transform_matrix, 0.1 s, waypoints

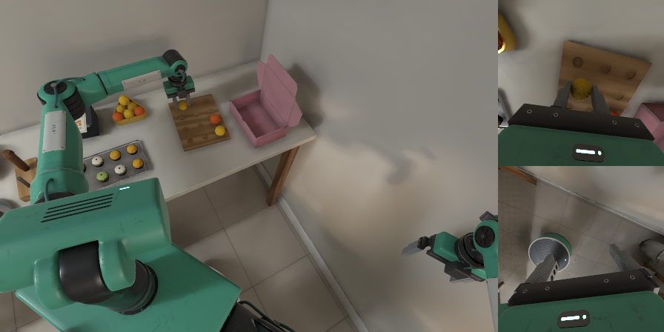R 448 -530 1123, 0 0 -100, 0 -100 0, 110. L 677 421 905, 1 -1 -100, 82 -58 1, 40. Base. Camera 79 -161 1785, 48 19 -86, 50 -86 9
right matrix: 1.000 0.000 -0.002 0.448 0.000 -1.000 0.002 -0.530 -0.002 -0.002 -1.000 1.123; gripper: 0.110
left matrix: 0.576 0.818 0.009 0.677 0.818 -0.576 -0.005 0.421 0.001 0.010 -1.000 0.905; gripper: 0.040
base: 0.000 0.000 0.000

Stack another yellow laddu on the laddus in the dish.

right matrix: 1.000 0.000 -0.001 0.448 0.000 -1.000 0.001 -0.530 -0.001 -0.001 -1.000 1.123
left matrix: 0.568 0.823 0.014 0.646 0.823 -0.568 -0.012 0.460 -0.002 0.018 -1.000 0.911; gripper: 0.038
